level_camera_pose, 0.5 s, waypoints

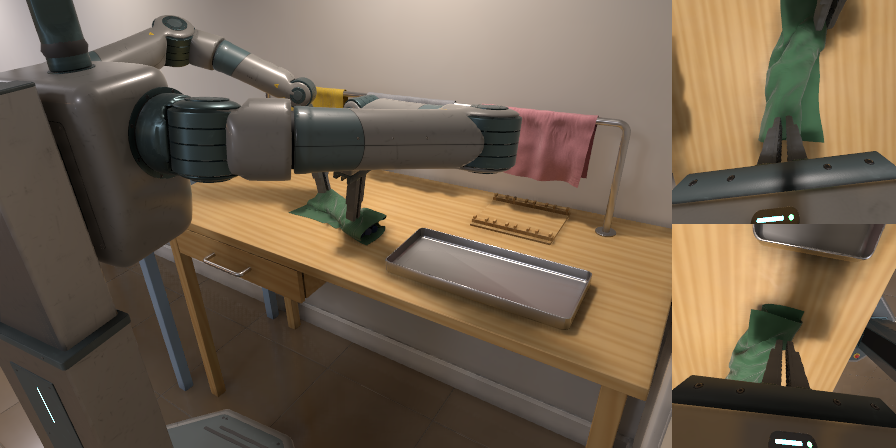R -2 560 1069, -14 98 10, -59 0 -81, 7. L -77 561 1238, 14 98 -11, -60 -1 -80, 9. Base. Camera 1419, -4 48 88, 100 8 0
R500640517486598510441500419007 L481640560514598489440499420009 B500500500

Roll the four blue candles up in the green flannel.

R500642517486598510441500419009 L481642560514598489440500420009
